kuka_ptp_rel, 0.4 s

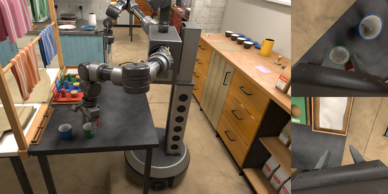R joints 129 40 -114 129 -72 18 -33, 441 -261 168, 10 1 -99, 49 -87 4, 61. L joints 130 72 -134 118 -79 -1 -6, 411 515 59, 10 9 -99, 67 -74 0, 75. Torso joints 625. Base. Camera 171 1295 722, -3 -85 -52, -100 0 5

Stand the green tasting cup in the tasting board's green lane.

L: PTP_REL {A1 -1.36, A2 0.04, A3 -0.16, A4 -0.23, A5 1.15, A6 -0.95, A7 -0.18}
